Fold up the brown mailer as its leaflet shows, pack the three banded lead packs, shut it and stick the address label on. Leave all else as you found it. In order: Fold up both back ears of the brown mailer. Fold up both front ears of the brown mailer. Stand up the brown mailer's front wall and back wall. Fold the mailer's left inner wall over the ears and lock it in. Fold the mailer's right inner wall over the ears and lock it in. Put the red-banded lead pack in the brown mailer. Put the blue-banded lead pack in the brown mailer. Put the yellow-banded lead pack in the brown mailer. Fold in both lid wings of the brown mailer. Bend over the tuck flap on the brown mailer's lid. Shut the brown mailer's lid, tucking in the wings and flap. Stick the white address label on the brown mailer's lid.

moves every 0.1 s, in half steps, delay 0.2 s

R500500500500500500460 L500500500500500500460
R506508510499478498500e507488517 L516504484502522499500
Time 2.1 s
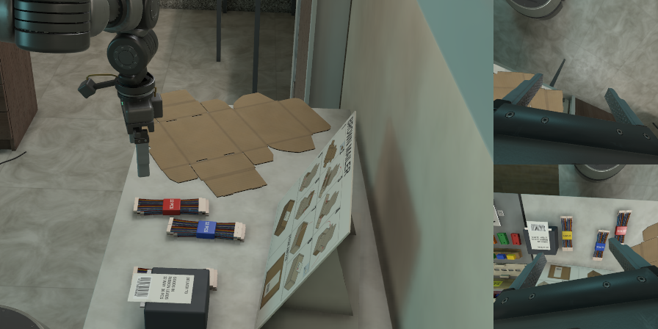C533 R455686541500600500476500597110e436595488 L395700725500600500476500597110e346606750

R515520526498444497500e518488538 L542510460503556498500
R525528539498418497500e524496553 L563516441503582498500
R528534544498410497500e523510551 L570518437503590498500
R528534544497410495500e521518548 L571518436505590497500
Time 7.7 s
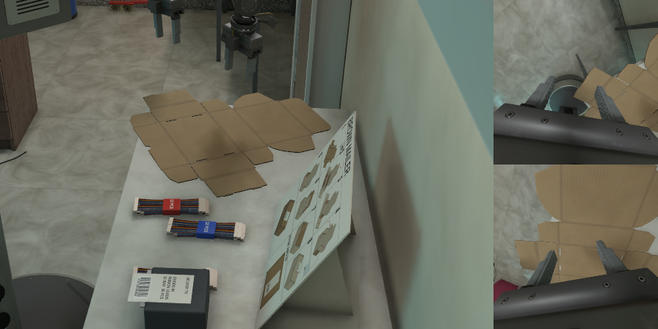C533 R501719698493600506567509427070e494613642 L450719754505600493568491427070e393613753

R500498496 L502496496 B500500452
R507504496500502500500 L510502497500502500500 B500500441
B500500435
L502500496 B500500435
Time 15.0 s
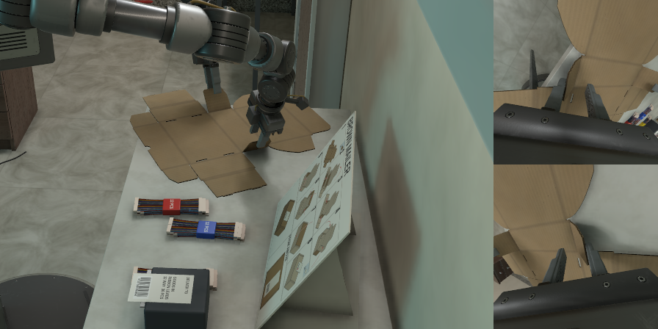C533 R513740654483591537539541417035e492643585 L486740713517591463538459417035e420644749

R475508553494500497500 L525508447506500503500
R478520550494500497500 L524520449508500502500
R478530543495500499500 L521530456505500501500
R483534538 L517534462
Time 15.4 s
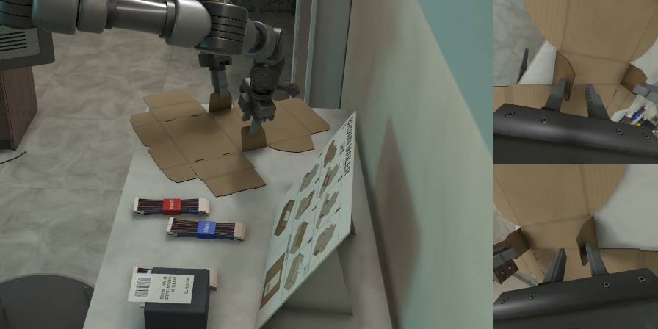C533 R508739665484592535539539417035e491642592 L490739702516592464539461416035e425643742

R485538530 L514538471
R491538521 L510538481
R493532511 L505532488
R498520504 L501518495
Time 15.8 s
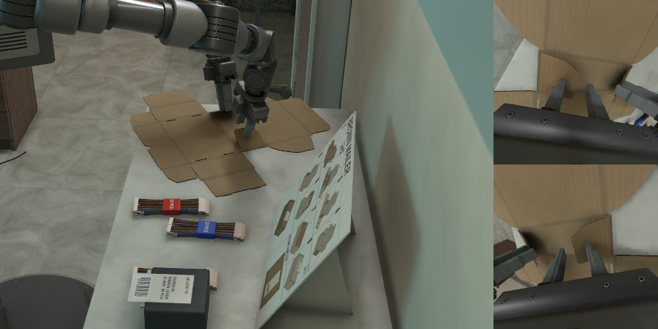C533 R505745672484593534539537416035e487647602 L494745695516593466539462416035e430648732

R501492495 L498492504
R506470487 L494470513
R515454473496500498500 L488454528504500502500
R517454462494500497500 L482454541507500505500
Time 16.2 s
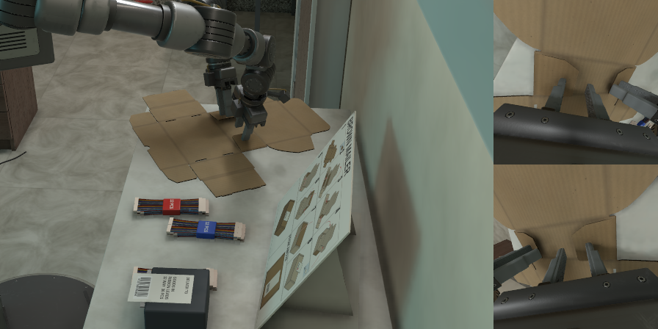C533 R504747672484593534539537416035e485650604 L494747695516593466539462416035e430650729

R521468453488500495500 L477466548513500506500
R523480448484500493500 L476482551516500507500
R522488455482500492500 L479490544517500509500e505470504
R518488459482500492521 L481488539517500509521
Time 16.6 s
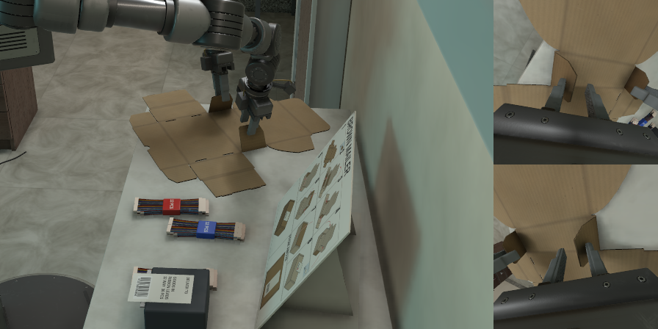C533 R508740664487595528540531414035e490643598 L490739703513595472540469414035e429643736

R519482441484500493500 L464480551516500507500
R519476413487500494535e519462441 L443476570513500506535
R507484392490500494500e523462420 L420484574512500505500
R485498391490500494500e517476414 L406500557510500506500
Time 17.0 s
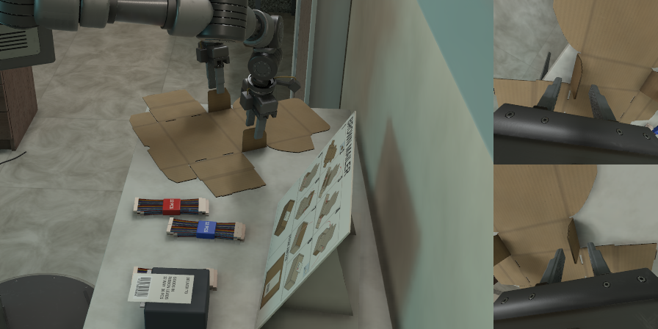C533 R512737653492598517541519411048e491638596 L485737713508598482541481411056e429637739

R466516393490500494500 L395516542510500506500
R454528400491500496500 L395526530510500506500
R452532405490500499500 L397530522507500505500
R456528417492500498500 L409528518507500505500
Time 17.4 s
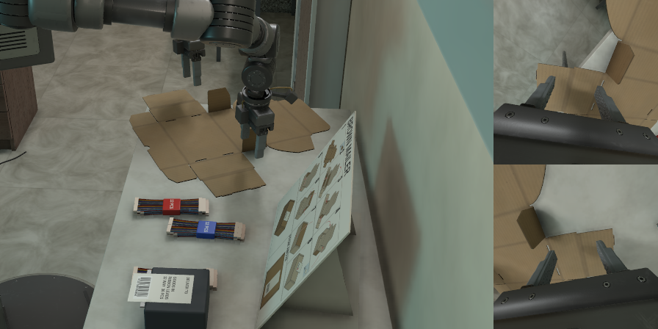C533 R509737632496599511542511410070e495632579 L466737724505599490542489410070e419633754

R472518447 L438518513
R488506479497500499500 L475508505
hold
hold
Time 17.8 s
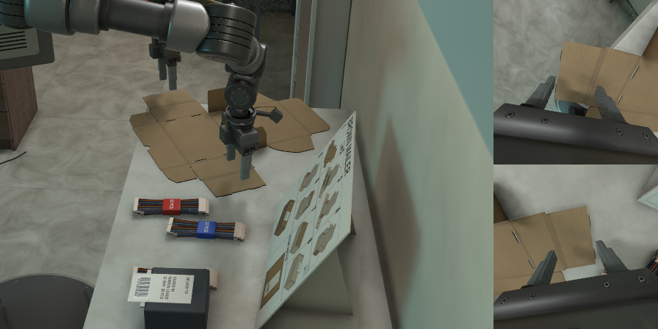C533 R501742618497600507542507409070e494635567 L451742727503600494542493410070e411635762

hold
R497522499 L500522500
R495544499 L497542499
R493554500 L497554499e507534484
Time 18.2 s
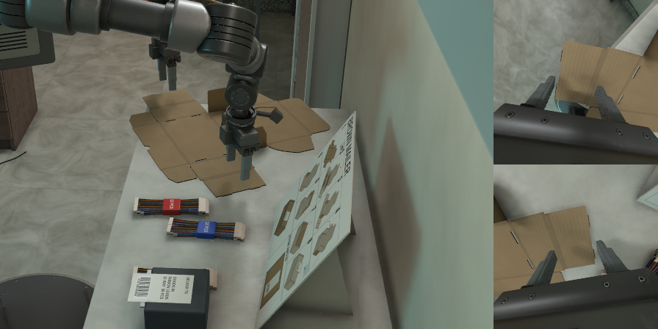C533 R501742618497600506542506409070e494634567 L451742727503600494542493410070e410635762

R499544503 L502544499
R499530503 L502530499
R498518504 L500514496
R494506510 L503504489
